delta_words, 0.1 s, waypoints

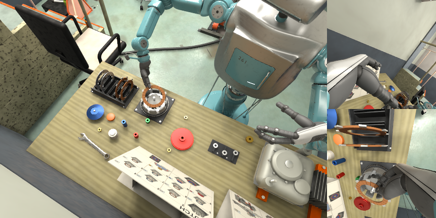R -82 859 560, 33 24 -91, -9 97 23, 0, tips 16 40 123, 23 53 125, 7 53 125. L 313 513 227, -70 26 67, 70 7 71, 96, tips 15 12 123, 21 -106 124, 4 -106 125. Base. Camera 977, -1 90 44, 100 1 0

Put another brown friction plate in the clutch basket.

R right 1 down 24 near 2t506536478i495482491m497482488 L right 0 B500500500
